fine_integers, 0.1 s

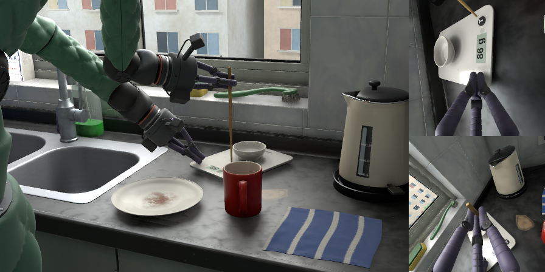R 698 -240 242, 68 -69 -26, -71 -70 0, 10. L 741 -137 33, 31 -65 -69, -93 -7 -36, 2. Camera -396 -698 505, 86 41 -31, 42 -91 -4
69792,-24044,24165,20048,-8399,15441,1014,74053,-13692,3300,18345,-19729,10961,188

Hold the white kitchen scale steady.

69776,-24062,22903,20049,-8391,15450,0,74009,-13661,2899,18386,-19726,10965,28
